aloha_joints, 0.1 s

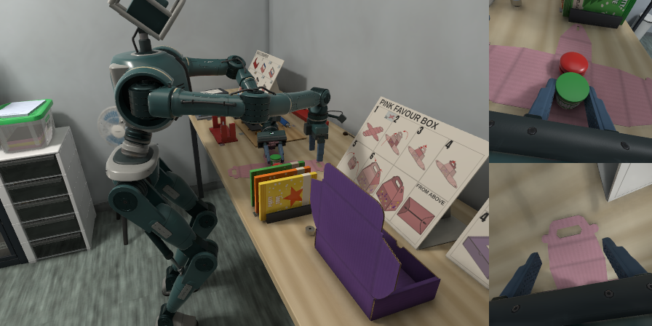R joints 86 13 -95 53 -91 83 40, 597 -108 55, 0 -1 -100, 0 -100 1, 88. L joints 86 22 -122 89 0 18 -105, 453 -78 24, 1 -86 -50, -100 0 -1, 40. Torso joints 350. Base. Camera 249 -1180 588, 7 89 -46, 99 -10 -4
[1.498, 0.382, -2.121, 1.546, 0.000, 0.310, -1.838, 0.37, 1.495, 0.234, -1.654, 0.928, -1.581, 1.450, 0.695, 0.80, 0.350, 0.000, 0.000, 0.000]

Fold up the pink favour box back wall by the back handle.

[1.498, 0.381, -2.121, 1.545, 0.000, 0.310, -1.838, 0.29, 1.486, 0.225, -1.655, 0.906, -1.583, 1.443, 0.683, 0.80, 0.350, 0.000, 0.000, 0.000]
